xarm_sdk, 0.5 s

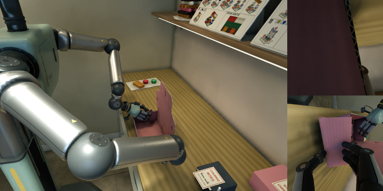R 566 -170 70, 1 76 -65, 1 65 76, 41, tips 0 -33 146, 23 26 146, 0 26 147, -23 28 147. L 577 123 66, 86 11 -50, -1 98 20, 6, tips 0 16 144, 23 -11 146, 0 -8 145, -23 3 139. Base. Camera 362 -772 730, 17 85 -50, 98 -20 0
right.set_servo_cartesian([566.1, -169.9, 69.8, 130.7, 0.1, 179.2])
right.set_gripper_position(279)
right.move_thumb(0.0, -32.7, 145.9)
right.move_index(23.0, 26.2, 146.4)
right.move_middle(0.0, 26.3, 146.5)
right.move_ring(-23.0, 28.4, 147.1)
left.set_servo_cartesian([576.9, 123.1, 65.6, 158.4, 57.6, 162.0])
left.set_gripper_position(42)
left.move_thumb(0.0, 15.8, 144.3)
left.move_index(23.0, -11.3, 145.5)
left.move_middle(0.0, -8.2, 145.0)
left.move_ring(-23.0, 3.2, 139.3)
base.move(0.0, 0.0, 0.0)

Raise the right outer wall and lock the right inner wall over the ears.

right.set_servo_cartesian([571.9, -110.6, 87.8, 140.7, -0.2, 179.5])
right.set_gripper_position(202)
right.move_thumb(0.0, -24.6, 143.7)
right.move_index(23.0, 24.2, 146.4)
right.move_middle(0.0, 23.3, 146.5)
right.move_ring(-23.0, 24.8, 146.1)
left.set_servo_cartesian([577.1, 121.5, 54.7, 159.3, 56.2, 162.4])
left.set_gripper_position(0)
left.move_thumb(0.0, 5.5, 140.6)
left.move_index(23.0, -8.1, 144.5)
left.move_middle(0.0, -6.6, 144.5)
left.move_ring(-23.0, -6.1, 144.7)
base.move(0.0, 0.1, 0.0)
